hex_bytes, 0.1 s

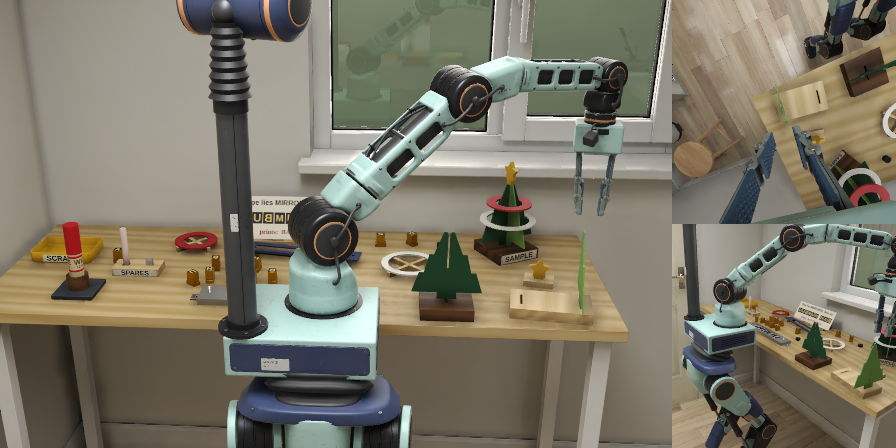R 546 599 1625, 0 100 0, -97 0 23, 33. Base. Camera 1658, 0 37 93, 100 1 0

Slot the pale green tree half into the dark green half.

7FB7F98407F68047F2C2B800800800
